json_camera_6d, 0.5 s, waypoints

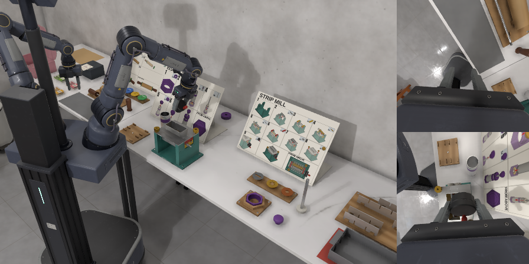R -87 -124 1766, -29 68 68, 67 -36 65, 57. L -663 -239 2022, 1 82 57, 99 -10 13, 40. Base. Camera 1148, 0 -82 -57
{"right": {"position": [-0.087, -0.124, 1.766], "rotation": [-0.680, -0.644, 0.350, 0.672, -0.358, 0.648], "gripper": 0.057}, "left": {"position": [-0.663, -0.239, 2.022], "rotation": [-0.168, -0.556, 0.814, 0.986, -0.105, 0.132], "gripper": 0.040}, "base": [0.000, 0.000, 0.000]}

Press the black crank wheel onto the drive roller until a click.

{"right": {"position": [-0.080, -0.119, 1.764], "rotation": [-0.676, -0.652, 0.344, 0.673, -0.356, 0.648], "gripper": 0.047}, "left": {"position": [-0.657, -0.238, 2.018], "rotation": [-0.167, -0.561, 0.811, 0.986, -0.099, 0.135], "gripper": 0.040}, "base": [-0.025, -0.088, -0.057]}
